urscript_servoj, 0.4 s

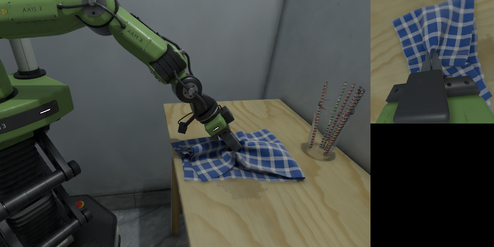R joints -44 76 -25 63 -18 -1 15, 563 381 783, 52 39 -76, 62 -79 1, 7. Torso joints 191. Camera 752 -149 1171, -49 71 -51, 81 58 3
servoj([-0.7627, 1.3309, -0.4401, 1.0925, -0.3205, -0.0112, 0.2687])
rq_move(236)
set_torso([0.191])

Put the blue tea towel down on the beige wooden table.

servoj([-0.9316, 1.3346, -0.3782, 1.0804, -0.1693, 0.0462, 0.3752])
rq_move(240)
